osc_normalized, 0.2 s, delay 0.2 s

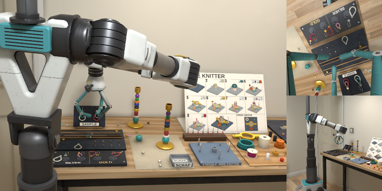R 413 -85 114, -1 -2 -100, 60 80 -2, 34, tips 0 -23 168, 20 12 167, -20 12 167. Base. Camera -911 -409 720, 94 9 -33, 12 -99 7

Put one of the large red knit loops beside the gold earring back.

[-0.078, -0.098, -0.076, -0.002, 0.009, 0.055, 0.61, 0.000, 0.000, 0.000, 0.000, 0.000, 0.000, 0.000, 0.000, 0.000, 0.000, 0.000, 0.000]
